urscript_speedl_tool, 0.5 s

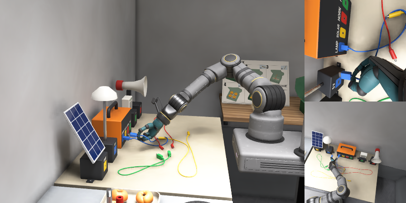R -53 503 1386, -82 18 -55, -4 93 37, 0, tips 15 30 91, 16 44 93, 5 38 53. Base. Camera 579, 0 25 97, 100 -1 0

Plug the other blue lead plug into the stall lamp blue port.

speedl(in_tool([-0.066, 0.026, 0.115, -0.06, 0.07, 0.34]), a=5)
rq_move(253)
set_thumb([0.000, 0.008, -0.006])
set_index([0.001, -0.007, -0.007])
set_middle([0.000, 0.000, 0.000])
set_base([0.000, 0.000, 0.000])
